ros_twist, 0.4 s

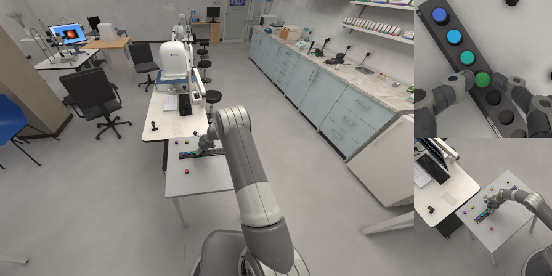R 718 273 59, 22 40 -89, 91 -40 5, 19, tips 0 -23 176, 30 101 174, 0 20 178, -30 101 173. Camera 21 164 898, 70 5 -72, 8 -100 0

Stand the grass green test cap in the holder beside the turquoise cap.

twist: {linear: {x: 0.000, y: 0.003, z: -0.010}, angular: {x: 0.00, y: 0.00, z: 0.00}}
gripper: {position: 0.005}
thumb: {thumb_x: 0.000, thumb_y: 0.000, thumb_z: 0.000}
index: {index_x: 0.000, index_y: 0.000, index_z: 0.000}
middle: {middle_x: 0.000, middle_y: 0.000, middle_z: 0.000}
ring: {ring_x: 0.000, ring_y: 0.000, ring_z: 0.000}
